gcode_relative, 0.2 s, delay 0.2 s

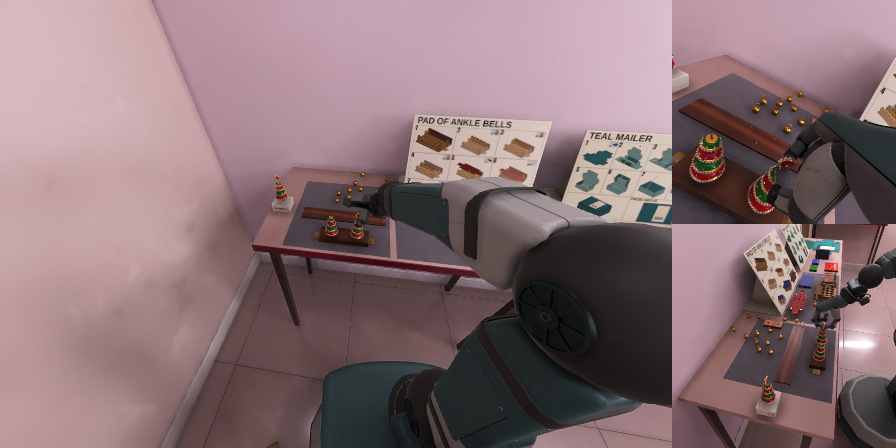R 517 103 86, 6 29 -96, 98 -21 0, 0, tips 18 37 105, 19 53 106, 7 45 63. Base. Camera 20 173 580, 70 0 -71, 0 -100 0

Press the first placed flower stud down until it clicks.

G91 G1 X0.0 Y-0.3 Z7.1 A0.0 B0.0 C0.0 S0.4
M100 (thumb) -1.1 -8.0 6.0
M100 (index) -2.0 7.0 6.0
M100 (middle) 0.0 0.1 -1.7
